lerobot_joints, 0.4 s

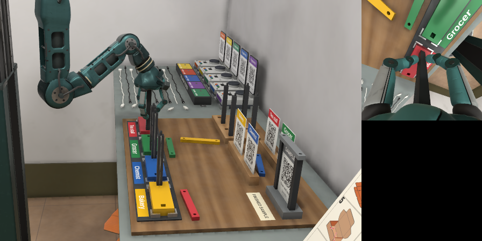R joints -22 -9 135 -15 -88 -161, 348 79 96, 0 -1 -100, -100 2 0, 20, tips 0 -17 151, 16 9 152, -17 10 152. Torso joints 710. Base. Camera 202 -1348 633, 16 92 -36, 99 -16 5
{"j1.pos": -22.4, "j2.pos": -9.2, "j3.pos": 134.8, "j4.pos": -15.0, "j5.pos": -88.0, "j6.pos": -161.4, "grip.pos": 14, "thumb_x.pos": 0.0, "thumb_y.pos": -16.8, "thumb_z.pos": 151.0, "index_x.pos": 16.3, "index_y.pos": 9.4, "index_z.pos": 151.6, "middle_x.pos": -17.0, "middle_y.pos": 9.8, "middle_z.pos": 151.9, "t1.pos": 710.4, "forward.pos": 0.0, "left.pos": 0.0, "turn_left.pos": 0.0}

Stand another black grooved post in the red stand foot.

{"j1.pos": -21.9, "j2.pos": -7.0, "j3.pos": 135.3, "j4.pos": -14.7, "j5.pos": -90.6, "j6.pos": -162.6, "grip.pos": 35, "thumb_x.pos": 0.0, "thumb_y.pos": -33.8, "thumb_z.pos": 152.0, "index_x.pos": 29.5, "index_y.pos": 17.3, "index_z.pos": 152.6, "middle_x.pos": -30.0, "middle_y.pos": 17.8, "middle_z.pos": 151.9, "t1.pos": 710.7, "forward.pos": 0.0, "left.pos": 0.0, "turn_left.pos": 0.0}
